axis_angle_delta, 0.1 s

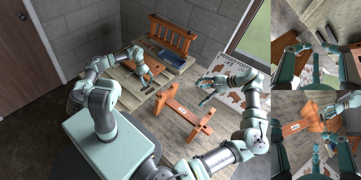R 592 -74 1109, -15 69 -71, 79 51 33, 87, tips 0 -102 136, 23 13 147, -22 13 146. L 545 261 905, -1 -48 -88, 12 87 -47, 33, tips 0 27 146, 20 -12 146, -20 -12 146. Base. Camera -78 -211 1790, 46 43 -78, 70 -71 2

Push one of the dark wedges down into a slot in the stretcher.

right position: 0.8 1.3 0.9; rotation: 0.27 0.76 -0.59 7.4; gripper: 8.7; thumb: 0.0 0.1 0.1; index: 0.0 0.0 0.0; middle: 0.0 0.0 0.0
left position: 0.2 1.1 -2.1; rotation: 0.99 -0.04 -0.09 16.5; gripper: 3.8; thumb: 0.0 0.0 0.1; index: 0.4 -0.2 0.1; middle: -0.4 -0.2 0.1
base: 0.0 0.0 0.0
